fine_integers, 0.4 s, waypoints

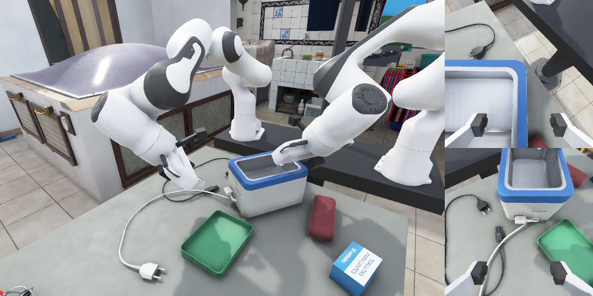R 702 -174 126, -54 39 -75, 59 81 0, 80. L 487 41 131, -35 -49 -80, -81 58 0, 80. Camera 1096 179 475, -74 -49 -46, -55 84 -1
70175,-17390,12616,-7518,-23206,-2829,7966,48734,4086,13067,11600,-22574,3840,7993

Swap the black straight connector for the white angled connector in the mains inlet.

70168,-17454,12676,-7476,-23100,-2895,7966,50628,6586,19996,11590,-22574,3837,7998
